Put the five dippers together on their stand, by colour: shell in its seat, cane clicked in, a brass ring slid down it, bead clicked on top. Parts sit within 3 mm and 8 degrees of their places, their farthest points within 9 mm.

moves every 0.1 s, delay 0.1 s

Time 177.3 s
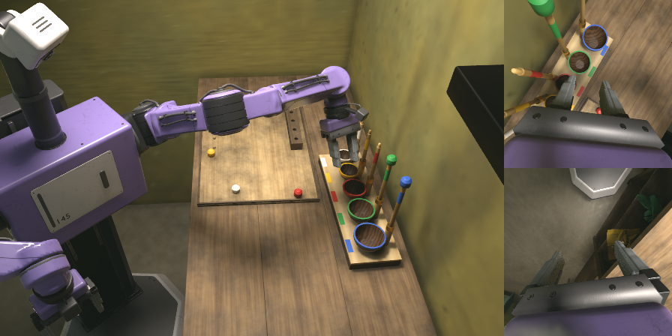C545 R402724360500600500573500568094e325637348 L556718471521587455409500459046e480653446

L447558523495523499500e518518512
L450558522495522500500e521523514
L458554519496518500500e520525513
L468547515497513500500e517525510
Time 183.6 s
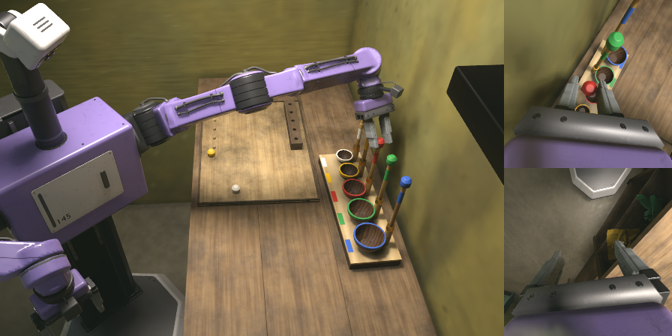C545 R402724360500600500573500568094e325637348 L583707480524582449410500457036e493658473

L501481497
L502478497e498495503
L501480497e499497503
hold
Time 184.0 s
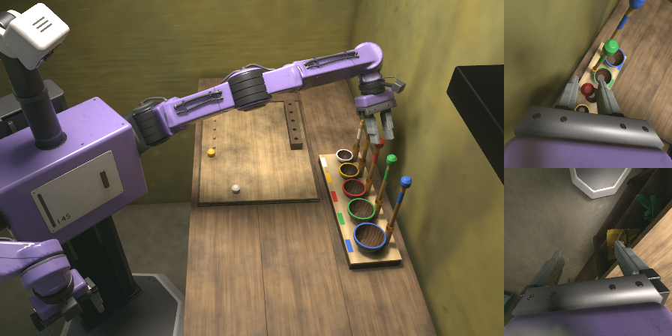C545 R402724360500600500573500568094e325637348 L583702479524582449410500457036e493656474

hold
hold
hold
L500499500499500500471
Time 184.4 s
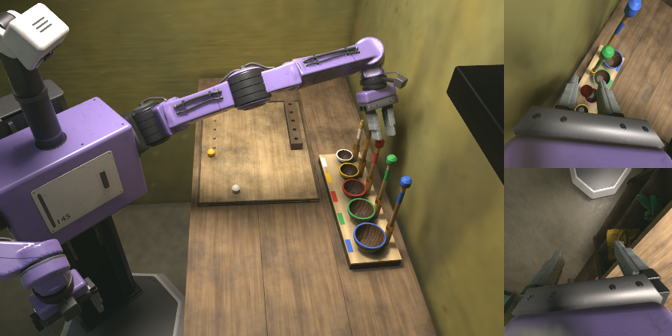C545 R402724360500600500573500568094e325637348 L583699479524582449410500457036e493656474

hold
hold
L500500500
L500501500
L500505499
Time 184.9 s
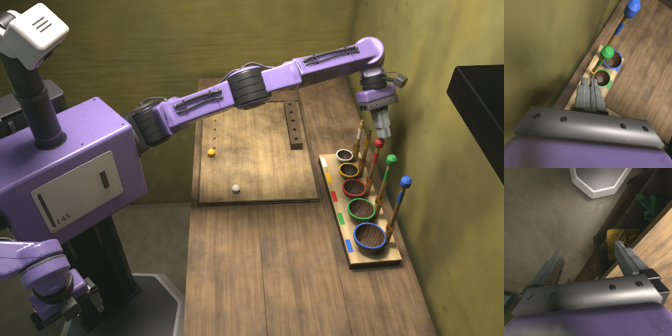C545 R402724360500600500573500568094e325637348 L583699479524582448410500457004e493656475

L500511498
L501514498
L501515498
L501515499
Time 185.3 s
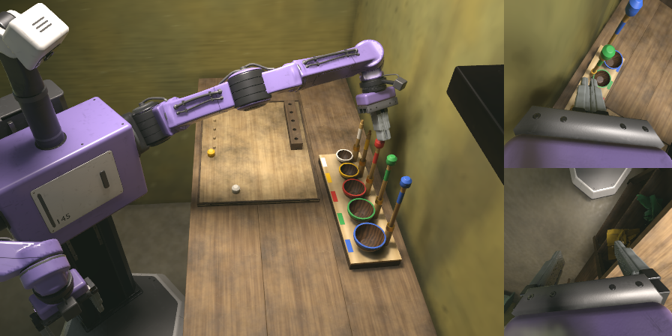C545 R402724360500600500573500568094e325637348 L583701478525582448410500457004e493657474

L502515500501500501500
hold
hold
hold
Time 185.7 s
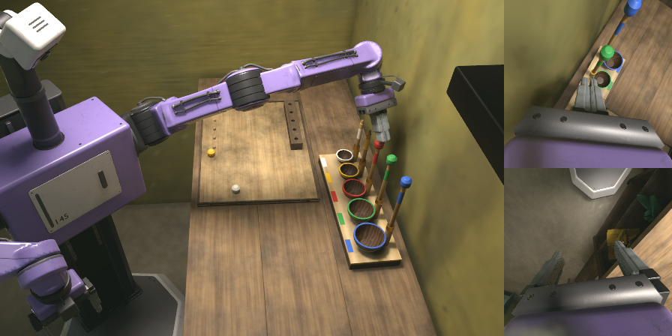C545 R401724360501600500573500568094e325637348 L583701477526581448409501458004e493657473

L501503503
L501494504
L501493504
L500493502
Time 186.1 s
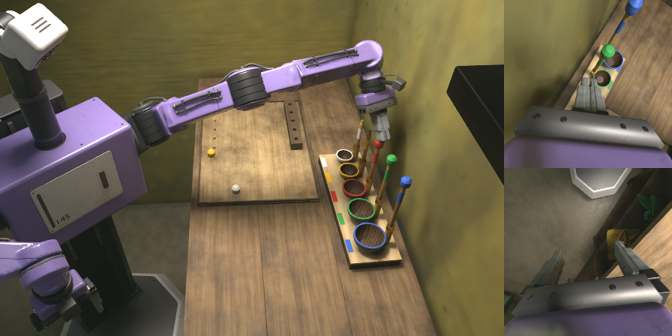C545 R402724360500600500573500568094e325637348 L583701478525582448410500457004e493657474

L498494501
L498496500500500500532
hold
hold
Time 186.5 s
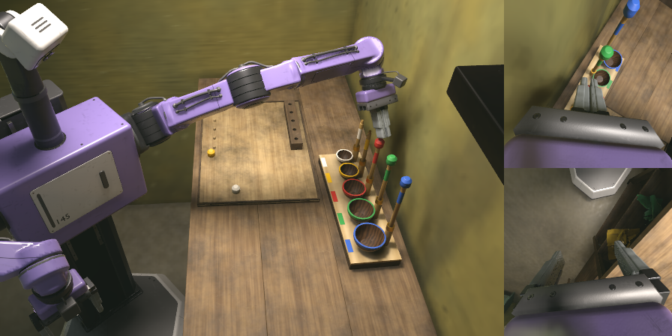C545 R402724360500600500573500568094e325637348 L583699479524582448409500457021e492656475

hold
L499501500
L498507501
L499515502e502506493
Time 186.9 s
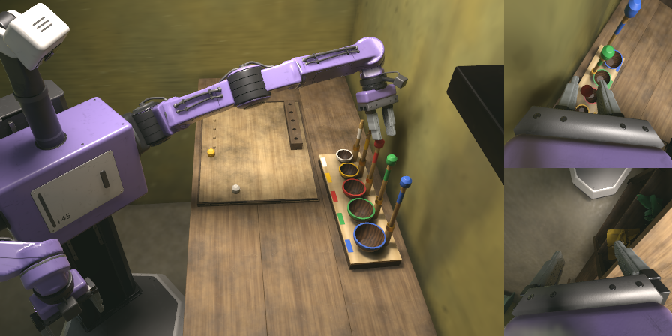C545 R402724360500600500573500568094e325637348 L583699479524582448409500457036e492656475

L499521503
L499522504
L499516503
L499508501
